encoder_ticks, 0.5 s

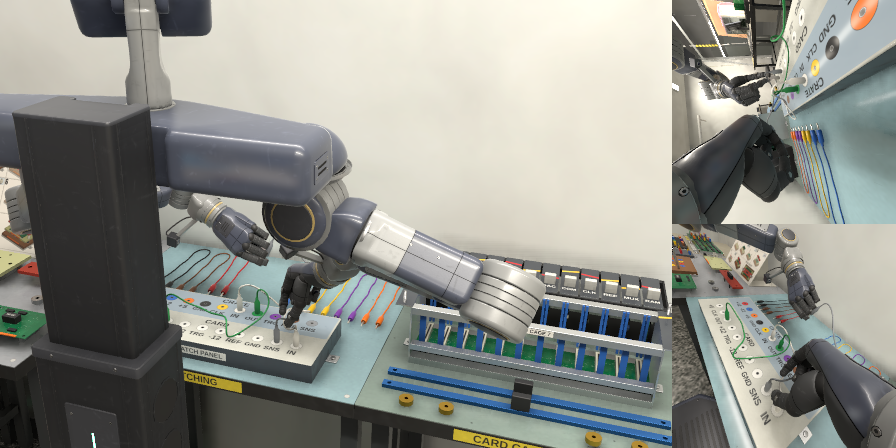R joints 91 71 -126 136 57 -36 20, 271 -99 98, -16 33 -93, 80 60 7, 12, tips 15 28 124, 15 66 125, 6 43 75, -10 40 66, -22 39 60. L joints 48 60 -92 85 118 -59 -141, 471 24 100, 49 -62 -62, 79 62 0, 0, tips 18 -38 106, 19 -52 108, 6 -45 62, -10 -43 56, -22 -42 51. Torso joints 560. Base. Camera -829 -551 787, 88 28 -39, 31 -95 1
3083,2851,609,3592,2698,1640,2275,12,15,28,124,15,66,125,6,43,75,-10,40,66,-22,39,60,2590,2732,1006,3012,3394,1371,446,0,18,-38,106,19,-52,108,6,-45,62,-10,-43,56,-22,-42,51,560,0,0,2048

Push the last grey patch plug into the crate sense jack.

2902,2942,855,3442,3075,1597,2256,12,15,27,124,14,66,125,6,43,75,-10,40,66,-21,39,59,2590,2732,1006,3012,3394,1371,446,0,19,-42,105,20,-47,104,6,-44,63,-10,-43,56,-21,-41,51,559,0,0,2048
